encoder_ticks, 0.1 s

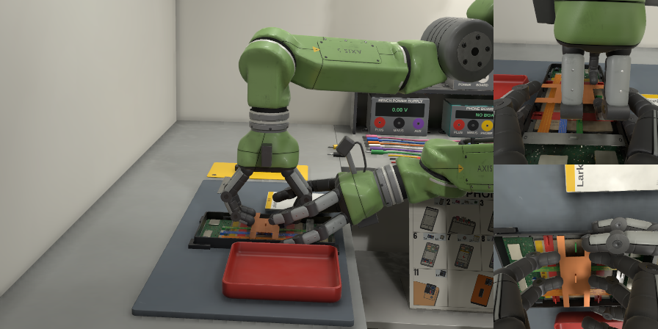R joints -19 -9 52 51 142 115 -19, 478 -55 22, 0 0 -100, -100 0 0, 34, tips 18 -26 131, 18 24 131, -18 24 131, -18 -25 130. L joints -60 -21 25 73 87 68 -15, 452 -41 37, 94 0 -34, 0 -100 0, 97, tips 18 57 147, 18 -56 146, -18 -70 143, -18 66 145. Torso joints 764. Base. Camera 428 1026 379, 7 -97 -24, -100 -8 1
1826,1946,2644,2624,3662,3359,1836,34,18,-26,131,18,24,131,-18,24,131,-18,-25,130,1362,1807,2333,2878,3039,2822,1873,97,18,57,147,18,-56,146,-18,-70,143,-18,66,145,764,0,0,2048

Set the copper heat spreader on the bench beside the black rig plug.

1828,1944,2653,2623,3655,3373,1828,19,18,-23,129,18,19,128,-18,19,129,-18,-18,129,1368,1817,2323,2865,3036,2813,1890,97,18,56,146,18,-56,146,-18,-15,143,-18,16,143,764,0,0,2048
